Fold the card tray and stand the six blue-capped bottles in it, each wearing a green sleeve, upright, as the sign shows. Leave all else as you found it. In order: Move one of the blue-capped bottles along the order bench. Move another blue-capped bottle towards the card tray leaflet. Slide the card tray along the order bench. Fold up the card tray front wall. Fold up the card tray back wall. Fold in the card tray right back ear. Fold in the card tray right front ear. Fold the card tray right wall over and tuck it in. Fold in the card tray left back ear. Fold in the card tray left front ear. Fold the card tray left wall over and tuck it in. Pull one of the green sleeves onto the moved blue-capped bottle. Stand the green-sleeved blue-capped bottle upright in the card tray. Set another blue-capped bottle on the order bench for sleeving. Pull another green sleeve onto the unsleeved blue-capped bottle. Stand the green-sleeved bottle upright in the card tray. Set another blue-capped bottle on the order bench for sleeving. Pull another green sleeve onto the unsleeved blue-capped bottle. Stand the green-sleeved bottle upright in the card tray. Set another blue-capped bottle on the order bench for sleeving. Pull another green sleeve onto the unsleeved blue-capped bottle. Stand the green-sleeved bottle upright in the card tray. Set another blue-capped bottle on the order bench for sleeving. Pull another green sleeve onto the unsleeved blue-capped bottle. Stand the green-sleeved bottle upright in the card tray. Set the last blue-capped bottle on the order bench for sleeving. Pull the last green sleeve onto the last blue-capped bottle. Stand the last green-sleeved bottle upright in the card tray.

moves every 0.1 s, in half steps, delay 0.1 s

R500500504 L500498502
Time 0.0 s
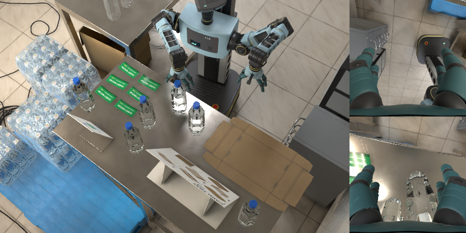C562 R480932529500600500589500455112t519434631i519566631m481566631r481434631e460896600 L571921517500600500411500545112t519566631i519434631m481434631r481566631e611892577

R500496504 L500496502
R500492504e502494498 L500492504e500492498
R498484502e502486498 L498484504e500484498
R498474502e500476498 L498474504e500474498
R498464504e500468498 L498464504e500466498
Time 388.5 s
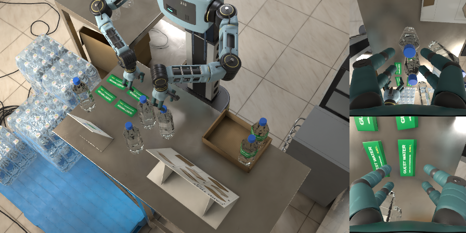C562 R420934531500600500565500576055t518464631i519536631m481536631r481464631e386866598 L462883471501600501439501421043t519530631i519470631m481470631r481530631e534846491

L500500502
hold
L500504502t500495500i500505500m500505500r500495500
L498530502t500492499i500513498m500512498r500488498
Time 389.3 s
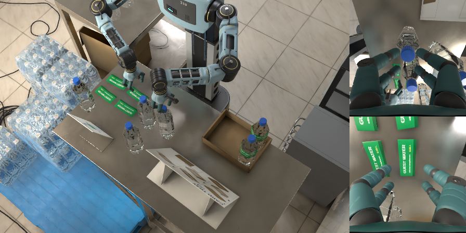C562 R420934531500600500565500576055t518464631i519536631m481536631r481464631e386866598 L461891471500600500440501420022t519520630i519482629m481482629r481518629e534849491

L500548504
L500532504
hold
L502506502
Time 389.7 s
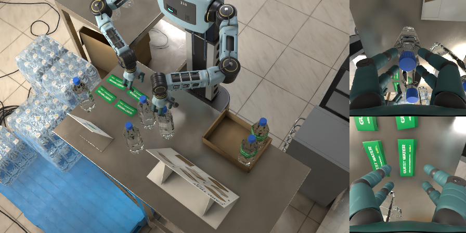C562 R420934531500600500565500576055t518464631i519536631m481536631r481464631e386866598 L461898471500600500440501420033t519525631i519476631m481476631r481524631e534852491

Lt500495500i500505500m500504500r500496500
hold
Lt500495500i500505500m500504500r500496500
Lt500495500i500505500m500504500r500496500
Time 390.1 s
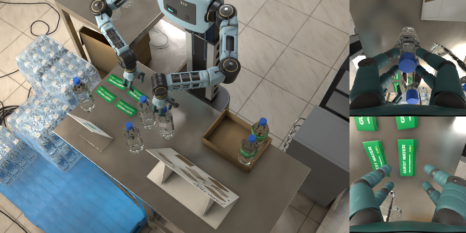C562 R420934531500600500565500576055t518464631i519536631m481536631r481464631e386866598 L461899471500600500440500420025t519521631i519479631m481478631r481522631e535853491

Lt500495500i500505500m500504500r500496500
Lt500495500i500505500m500504500r500496500
Lt500495500i500505500m500504500r500496500
Lt500495500i500505500m500504500r500496500
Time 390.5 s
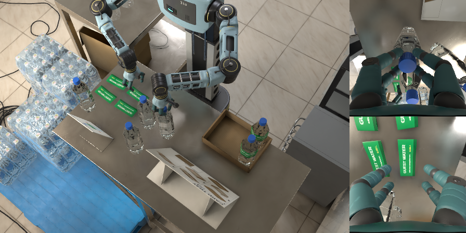C562 R420934531500600500565500576055t518464631i519536631m481536631r481464631e386866598 L461899471500600500440500420014t519515631i519485631m481483631r481517631e535853491

Lt500495500i500505500m500504500r500496500
Lt500495500i500505500m500504500r500496500
Lt500495500i500505500m500499500r500501500
Lt500494500i500505500r500501500
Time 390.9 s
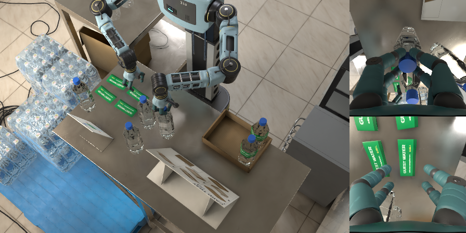C562 R420934531500600500565500576055t518464631i519536631m481536631r481464631e386866598 L461899471500600500440500420003t519509631i519490631m481485631r481515631e535853491

Li500506500
Lt500488493i500518490m500519492r500481492
Lt500480487i500530479m500533482r500468482
Lt500479485i500532476m500535479r500466479
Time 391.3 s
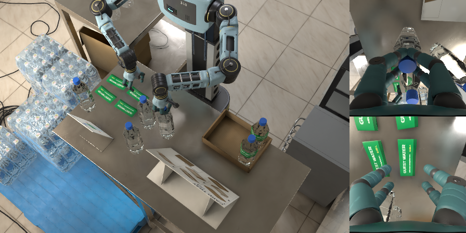C562 R420934531500600500565500576055t518464631i519536631m481536631r481464631e386866598 L461899471500600500440500420000t519504630i519494631m481488630r481512630e535853491

Lt499480487i500531478r500468480
Lm500531481
Lr500470481
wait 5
L502496502
hold
hold
L502486502
L502476502e498486500
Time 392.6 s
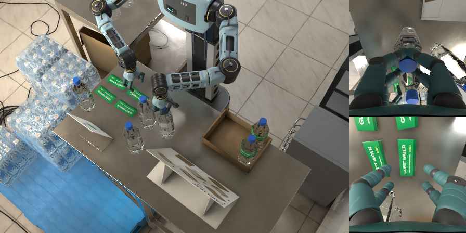C562 R420934531500600500565500576055t518464631i519536631m481536631r481464631e386866598 L461899471500600500440500420000t520504629i519494630m481490630r481510630e535853491

L502466502t499479487i500533476m500531479r500468479e492478498
L502460508t499477485i500536472m500535475r500465475e492476498
L502462530t499474481i500539466m500538470r500462470e500488500
L500460556t499473480i500540464m500539468r500461468e504494500
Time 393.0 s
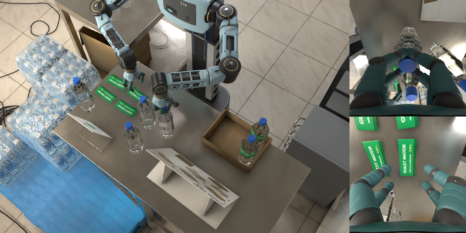C562 R420934531500600501565500576055t518464631i519536631m481536631r481464631e386866598 L461896471500600500440500420000t520504629i519494630m481491629r481510629e535850491

L500468584e506498500
L500476606500502500500t498474481e506502500
L500482624m500537469
L502488636
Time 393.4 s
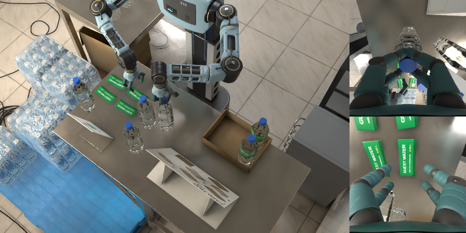C562 R420934531500600500565500576055t518464631i519536631m481536631r481464631e386866598 L461892482500600500439500421000t520503629i519494630m481492629r481509629e536850491

L502492644
L502494646
L502498642
L502500634e466504502
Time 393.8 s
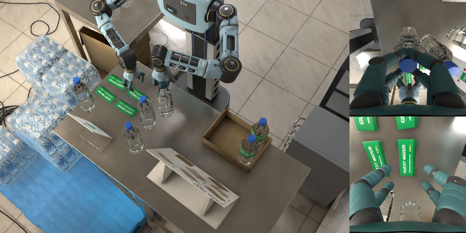C562 R420934531500600500565500576055t518464631i519536631m481536631r481464631e386866598 L461892504500600499439499421000t520503629i519494630m481492629r481509629e536851491

L502506618e460500504
L502510598
L502520568
L502526538500500500500
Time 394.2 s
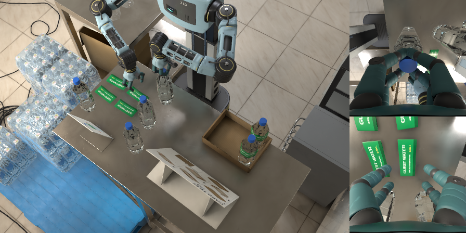C562 R420934531500600500565500576055t518464631i519536631m481536631r481464631e386866598 L461893521500600500439500421000t520503629i519494630m481492629r481509629e530851491

L502526518
L502520508
L502512504
L502508504
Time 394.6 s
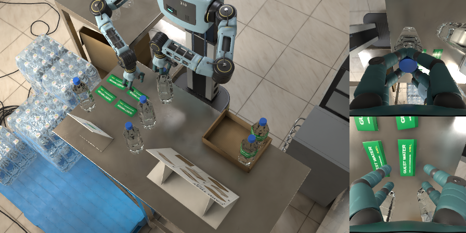C562 R420934531500600500565500576055t518464631i519536631m481536631r481464631e386867598 L461898524500600500439500421000t520503629i519494630m481492629r481509629e529854491

hold
hold
hold
L502498502
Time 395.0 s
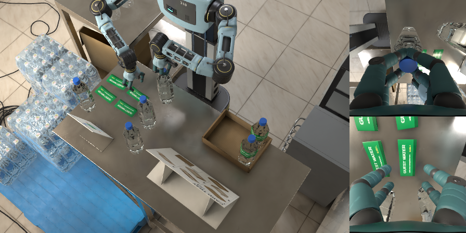C562 R420934531500600500565500576055t518464631i519536631m481536631r481464631e386867598 L461899524500600500439500421000t520503629i519494630m481492629r481509629e529854491

hold
hold
L502494504
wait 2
L500494502
L502494502
hold
Li500539464
Lt499475481
L502498504t499477482i500537466m500536470r500462470
Lt499488490i500525480m500526483r500472482
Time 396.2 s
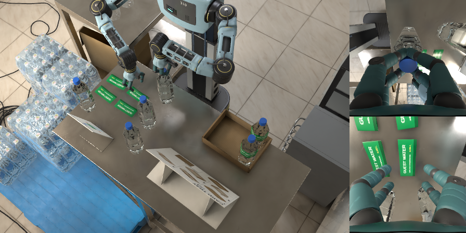C562 R420934531500600500565500576055t518464631i519536631m481536631r481464631e386867598 L461899524500600500439500421000t520503629i519494630m481492629r481509629e529854491

Lt499509499i500499496m500503497r500495497
Lt499522502i500480501m500486501r500512501
L502498502t499523504i500477503m500484502r500514502
Lt499519503i500479502m500483502r500515502
Lt499507501i500491501m500492501r500508501
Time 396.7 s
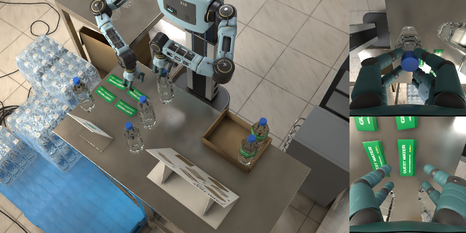C562 R420934531500600500565500576055t518464631i519536631m481536631r481464631e386867598 L461899524500600500439500421025t519522630i519481631m481483630r481518630e529854491

Lt500499500i500499500m500498500r500502500
Lt500496500i500503500m500501500r500499500
Lt500496500i500503500
Li500503500m500501500
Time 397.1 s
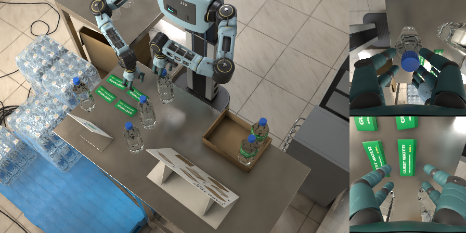C562 R420934531500600500565500576055t518464631i519536631m481536631r481464631e386867598 L461899524500600500439500421036t519526631i519474631m481476631r481524631e529854491

hold
Lt500499500
hold
Lt500499500i500501500
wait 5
L500500502
hold
hold
L502500502
hold
hold
L502478502
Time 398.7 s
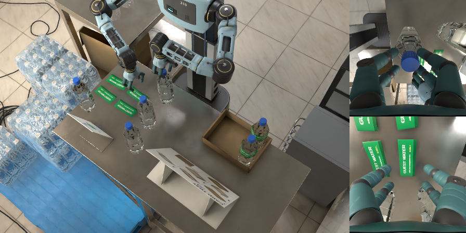C562 R420934531500600500565500576055t518464631i519536631m481536631r481464631e386867598 L461899524500600500439500421031t519523631i519476631m481477631r481524631e529854491

L502456502
L500434502e494464498
L502426500502500502500e502450496
L512432492510500512500e540460492
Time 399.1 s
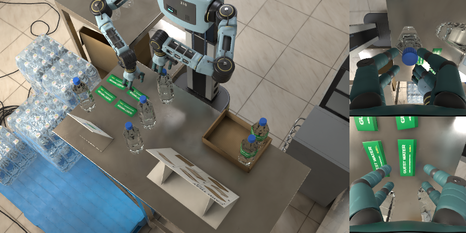C562 R420934531500600500565500576055t518464631i519536631m481536631r481464631e386867598 L461893524499600500439500421031t519523631i519477631m481477631r481523631e529852491

L526444482522500526500e590482494
L538452474530500536500
L542458470532500540500
L534470478524500532500
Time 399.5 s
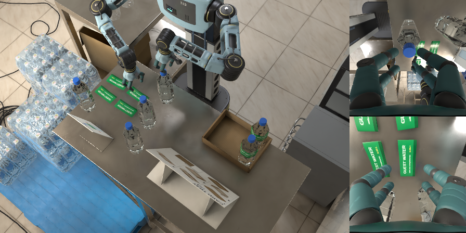C562 R420934531500600500565500576055t518464631i519536631m481536631r481464631e386867598 L465883521484598512439500421031t519523631i519477631m481477631r481523631e544848491

hold
hold
hold
hold
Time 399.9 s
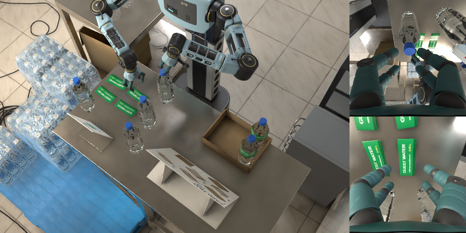C562 R420934531500600500565500576055t518464631i519536631m481536631r481464631e386867598 L467881519475595518439499421031t519523631i519477631m481477631r481523631e552849492

hold
R504530500
R506562498500498500500
R508590496
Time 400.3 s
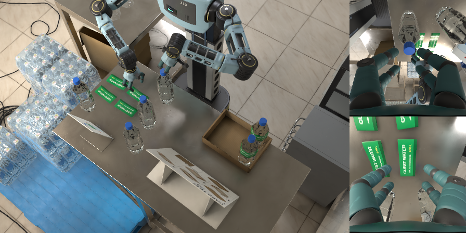C562 R420936531500600500565500576055t518464631i519536631m481536631r481464631e386867598 L467881519476595518439500421031t519523631i519477631m481477631r481523631e552849492

R508598496
R506598498
R504590502
R502572504
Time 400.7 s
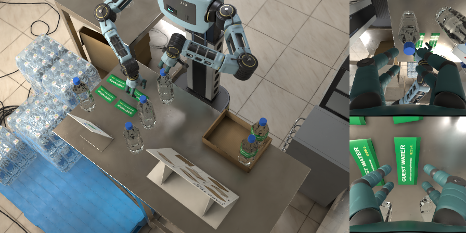C562 R421951530500600501564499577055t518464631i519536631m481536631r481464631e390873596 L467881519476595518439500421031t519523631i519477631m481477631r481523631e552849492

R500550504
R500536502
R500528502i500499500m500499500r500501500
Rt500502500i500496500m500496500r500504500
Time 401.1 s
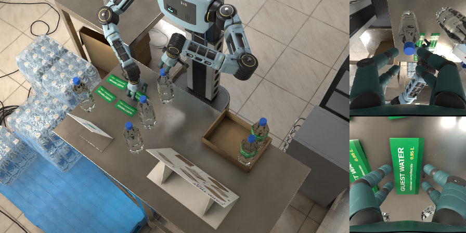C562 R421959530500600501564499577055t518464631i519536631m481536631r481464631e393877596 L467881519476595518439499421031t519523631i519477631m481477631r481523631e552849492

Rt500503500i500498500m500497500r500503500
Ri500497500m500496500r500504500
R504502508t500503500i500497500m500497500r500504500
R520502528500498500500t500501500i500499500m500499500r500501500
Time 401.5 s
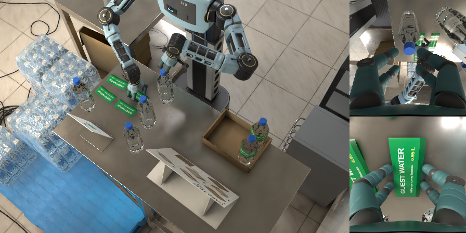C562 R421961530500600500564500577050t518467631i519533631m481533631r481467631e393878596 L467881519476595518439500421031t519523631i519477631m481477631r481523631e552849492

R538502550i500501500m500501500
R554502570500496500500t500499500i500501500r500499500
R560502582e482502532 L500498502
R564502586500496500500m500503500
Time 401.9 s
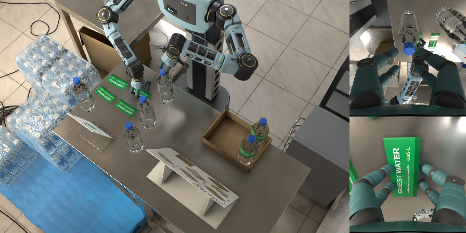C562 R427961537500600500563500578049t518467631i519533631m481531631r481467631e392879599 L467881519476595518439500421031t519523631i519477631m481477631r481523631e552849492

R566502586
R566502586502496500500m500504500
R564500582
R550500568
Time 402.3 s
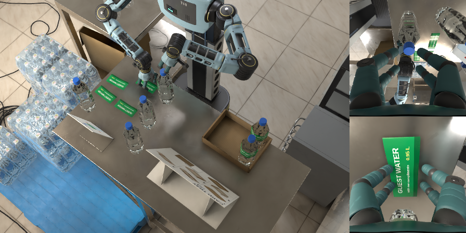C562 R436961549500600500562500579049t518467631i519532631m481533631r481467631e389880603 L467881519476595518439500421031t519523631i519477631m481477631r481523631e552849492

R536500548500504498500i500502500
R520500528500534498500i500501500m500500501
R510500514500568500500m500499500
R506500508500596500500
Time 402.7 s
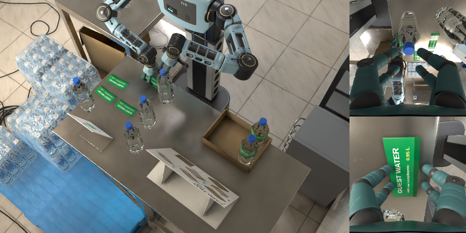C562 R442961556500600500567500574050t518467631i519533631m481535631r481467631e389881606 L467881519476595518439500421031t519523631i519477631m481477631r481523631e552849492

R502500504500610500500m500498500
R502502502500614500500m500499500
R500502502500616500500
R500502502500618500500
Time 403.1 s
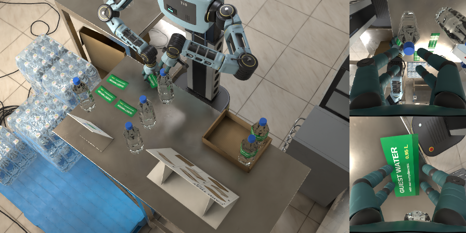C562 R442961557500600500597500526050t518467631i519533631m481533631r481467631e391886610 L467881519476595518439500421031t519523631i519477631m481477631r481523631e552849492

R500500502500618500500
R498500502500618500500
R496500504500612500500e512522522
R482500516500584500500
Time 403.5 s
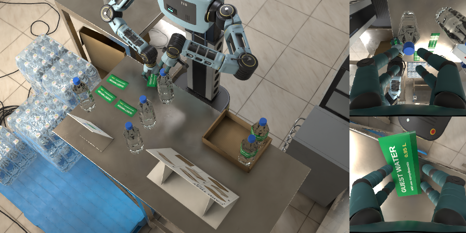C562 R442961557500600500593500464050t518467631i519533631m481533631r481467631e393890613 L467881519476595518439500421031t519523631i519477631m481477631r481523631e552849492

R468500528500552500500
R456500538500526500500
R452500540500512500500
R464500532500506500500
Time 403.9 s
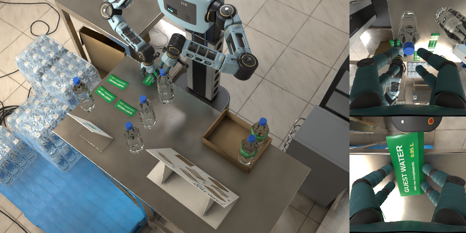C562 R436961561500600500578500437050t518467631i519533631m481533631r481467631e391890621 L467881519476595518439500421031t519523631i519477631m481477631r481523631e552849492

R478498520t500498500i500502500m500502500r500498500
R492480508r500497500
R498460502
R500442502r500499500
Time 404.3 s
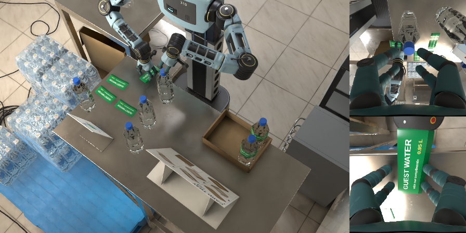C562 R434960563500600500577500437053t518465631i519534631m481534631r481465631e390889624 L467881519476595518439500421031t519523631i519477631m481477631r481523631e552849492

R500436504500492500500t500505500i500495500m500495500r500505500
R506440510500456500500r500505500
R514450518500412500500t500505500m500495500r500505500
R518458524500378500500t500501500i500498500m500498500r500502500
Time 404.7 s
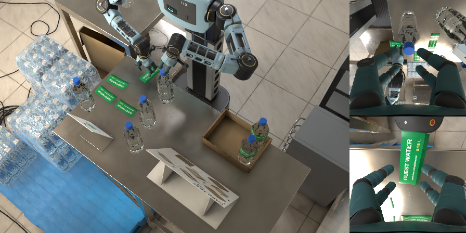C562 R434950564500600500584500445046t518469631i519531631m481531631r481468631e387886624 L467881519476595518439500421031t519523631i519477631m481477631r481523631e552849492

R522462528500360500500t500502500i500497500m500496500r500504500
R522462528500352500500m500497500r500503500
R522462528500350500500t500503500i500497500m500497500r500503500
R522464528502350500500i500497500m500497500r500503500e480458480
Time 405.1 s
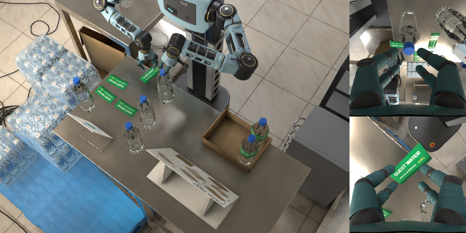C562 R437944568500600499597500525040t518472631i519528631m481528631r481472631e384879622 L467881519476595518439500421031t519523631i519477631m481477631r481523631e552849492

R520466528502358500500t500501500i500500501m500501500r500499500
R516474520502394502500t500499500i500501500m500501500r500499500
Rt500499500
R504494506
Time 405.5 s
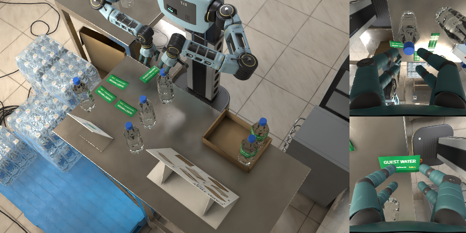C562 R440939571500600500566500575039t518472631i519528631m481528631r481472631e382875620 L467881519476595518439500421031t519523631i519477631m481477631r481523631e552849492

R502498504500492500500
hold
hold
R514516516480502516500t500505500i500495500m500495500r500505500
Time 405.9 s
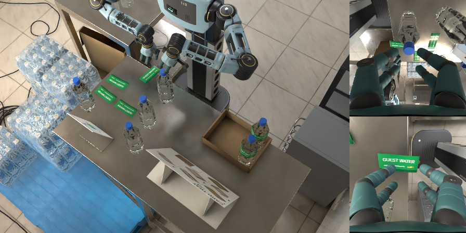C562 R440939572500600500561500579040t518472631i519528631m481528631r481472631e381874619 L467881519476595518439500421031t519523631i519477631m481477631r481523631e552849492

R530532528462506534500
R546544538444508548500t500505500m500495500r500505500
R554546542436508552500t500505500i500495500m500495500r500505500
R558546542432508554500t500504500i500495500m500496500r500505500
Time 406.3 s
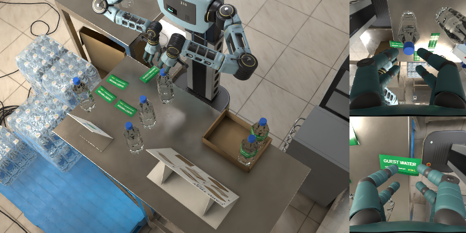C562 R443944575482597483560525576030t518477631i519524631m481523631r481477631e384879618 L467881519476595518439500421031t519523631i519477631m481477631r481523631e552849492

R556546540430508554500t500502499i500497499m500496499r500504499e602612472
R546544532432506552500t500502499i500497499m500496499r500504499e606606496
R534542524436504550500e600594522
R522542516440502550500i500498500e592582550
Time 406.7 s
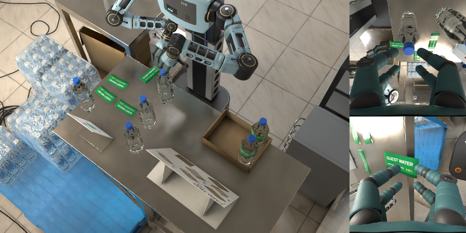C562 R450951579456577453550564558022t518481630i519519630m481518630r481482630e397895614 L467881519476595518439500421031t519523631i519477631m481477631r481523631e552849492

R514544514442500550500e588572568
R512544514444498550500e588562574
R510546514444498550500e592552570
R508546512444498550500e598544562
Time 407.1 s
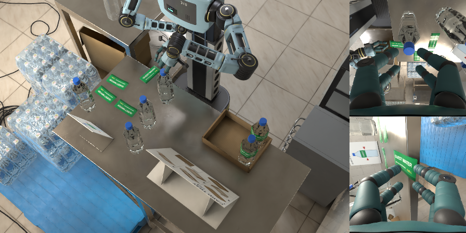C562 R451958580438541433527591530020t518481630i519518630m481517630r481483630e415909625 L467881519476595518439500421031t519523631i519477631m481477631r481523631e552849492

R508544510448498548500t500501500e600536550
R506532510462498536500e576524534
R504518508r500501500e544512520
R494508496t500499501i500501501m500502501r500498501e514502516
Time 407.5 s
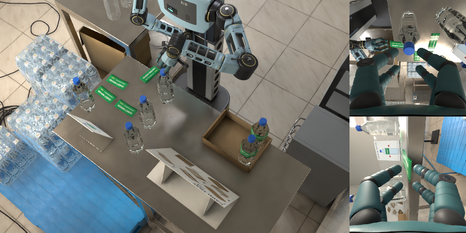C562 R452963581433511427507599509019t518482630i519518630m481517630r481483630e426913631 L467881519476595518439500421031t519523631i519477631m481477631r481523631e552849492

R484504484e496498516
R476502476e488496518
R474500474t500504500i500496500m500496500r500504500e486496520
R480500482i500495500e488496516
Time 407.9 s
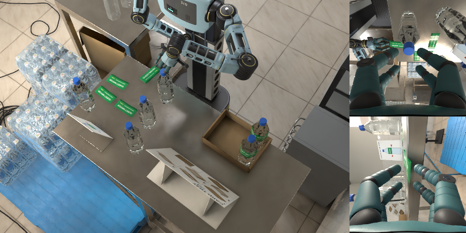C562 R450964579433509426506600507021t518481631i519519631m481518631r481481631e427914633 L467881519476595518439500421031t519523631i519477631m481477631r481523631e552849492

R488498490t500505500i500495500m500495500r500505500
Rt500504500i500495500m500496500r500505500
Rt500504500i500495500m500496500r500504500
Rt500504500i500495500m500496500r500505500
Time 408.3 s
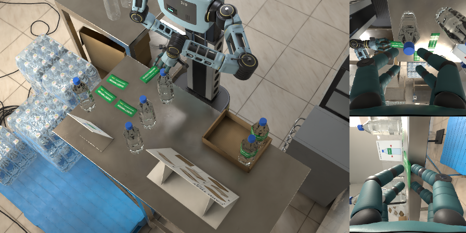C562 R448964577433509426506600507009t518487631i519513631m481513631r481487631e426913635 L467881519476595518439500421031t519523631i519477631m481477631r481523631e552849492

Rt500504500i500495500m500496500r500505500
Rt500504500i500495500m500496500r500505500
Rt500504500i500495500m500496500r500505500
Rt500504500i500495500m500496500r500505500
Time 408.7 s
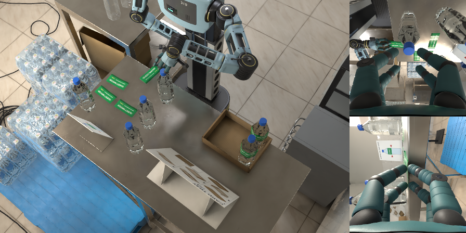C562 R448964577433509426506600507000t518492631i519507631m481509631r481493631e426913635 L467881519476595518439500421031t519523631i519477631m481477631r481523631e552849492

Rt500505500i500494500m500495500r500505500
Rt500506499i500493499m500494499r500506499
Rt500503499i500496499m500493499r500507499
Rt500504498i500495497r500505498
Rt500507497i500491496m500492496r500508496
Rm500493496r500508496
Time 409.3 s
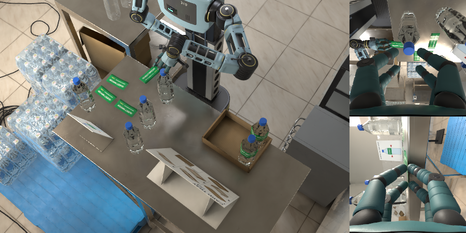C562 R448964577433509426506600507000t518492633i519507633m481508633r481493633e426913635 L467881519476595518439500421031t519523631i519477631m481477631r481523631e552849492

hold
hold
hold
hold
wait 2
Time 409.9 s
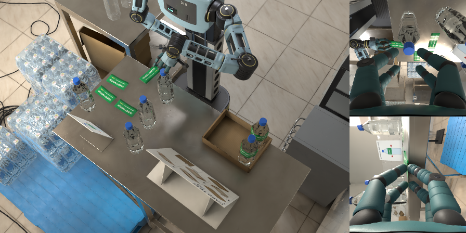C562 R448964577433509426506600507000t518492632i519507633m481509632r481493633e426913635 L467881519476595518439500421031t519523631i519477631m481477631r481523631e552849492

R500490502506500492500e486494516 L504506500510500510500t500497500i500504500m500503500r500496500
R500480500514500486500e476488532 L508512498518500522500t500495500i500505500m500504500r500495500
R500470500520498482500m500492497e468484546 L512518494526500530500t500495500i500505500m500504500r500495500
R498466500524500478500e466482550 L514520492528500536500t500495500i500505500m500504500r500495500
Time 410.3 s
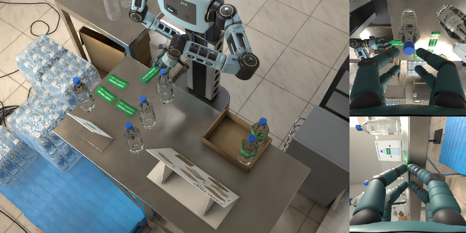C562 R448963577433513427509599510000t518492632i519507633m481509632r481493633e425913637 L467882519472594522439500421025t519521631i519479631m481479631r481521631e555850493

R494456496530500472500e456476546 L514520492530500536500t500495500i500505500m500504500r500495500
R486448488538500464500 L512520492530500538500t500495500i500505500m500504500r500495500
R482440484544500460500 L510520490530498536500t500495500i500505500m500504500r500495500
R478436480546500456500 L510520490530498536500t500495500i500505500m500504500r500495500
